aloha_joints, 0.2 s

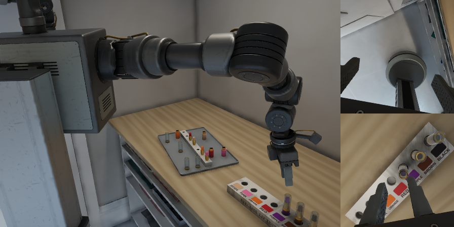R joints 75 129 -111 108 -53 -10 156, 32 -713 157, 0 -18 -98, -100 -1 0, 31. L joints 130 21 -130 85 -71 39 147, 577 258 435, 0 0 -100, 0 -100 0, 110. Torso joints 877. Camera -712 -467 675, 92 12 -38, 11 -99 -5
[2.276, 0.374, -2.261, 1.484, -1.246, 0.678, 2.562, 1.00, 1.317, 2.250, -1.931, 1.885, -0.920, -0.174, 2.728, 0.29, 0.877]

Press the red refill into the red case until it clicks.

[2.273, 0.370, -2.261, 1.478, -1.246, 0.679, 2.561, 1.00, 1.286, 2.174, -1.843, 1.977, -0.973, -0.207, 2.750, 0.26, 0.878]
